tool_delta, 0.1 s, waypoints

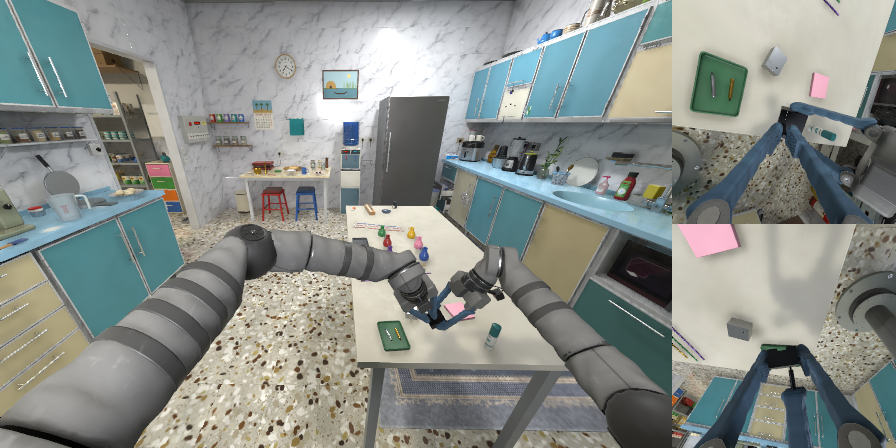R 316 551 513, -41 90 12, 16 20 -97, 39. L 273 518 492, 48 84 26, 84 -53 14, 6. Camera 1461, 0 41 91, 100 0 0

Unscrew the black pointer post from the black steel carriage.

R499500499500500499490 L500500500500500381494
